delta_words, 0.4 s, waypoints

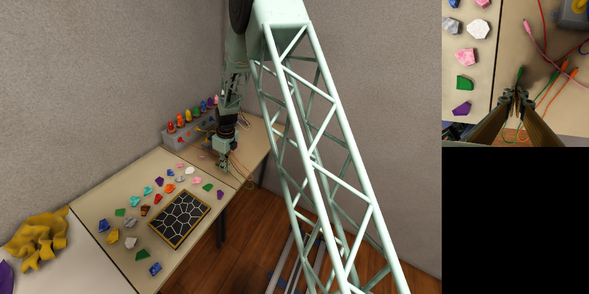R 22 743 705, 0 100 0, 60 0 80, 1. Base. Head -2 40. Camera 774, 0 64 77, 100 0 0

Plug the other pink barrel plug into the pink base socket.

R right 3 down 6 near 4 tipaway 0 open 19 B500500500
